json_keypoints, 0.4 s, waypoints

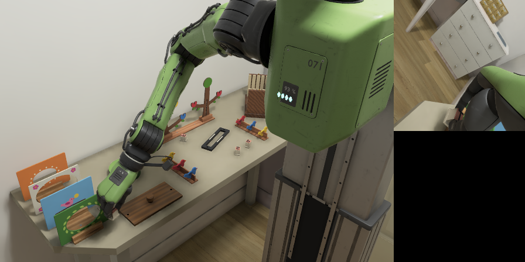R 286 -388 93, 6 -28 -96, 97 22 0, 7, tips 15 31 124, 16 61 125, 6 44 63, -10 43 56. Base. Camera 652 287 818, -59 -60 -54, -72 70 2
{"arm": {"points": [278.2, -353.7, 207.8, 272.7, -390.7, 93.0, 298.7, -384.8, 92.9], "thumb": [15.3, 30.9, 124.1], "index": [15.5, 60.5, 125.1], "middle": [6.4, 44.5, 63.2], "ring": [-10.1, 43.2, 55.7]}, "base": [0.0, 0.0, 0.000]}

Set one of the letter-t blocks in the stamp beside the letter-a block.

{"arm": {"points": [281.2, -347.1, 225.0, 280.4, -379.6, 109.0, 299.8, -374.7, 109.3], "thumb": [16.1, 44.6, 120.0], "index": [17.2, 48.0, 120.9], "middle": [6.4, 44.6, 63.3], "ring": [-10.0, 42.4, 56.2]}, "base": [0.0, 0.0, -0.001]}
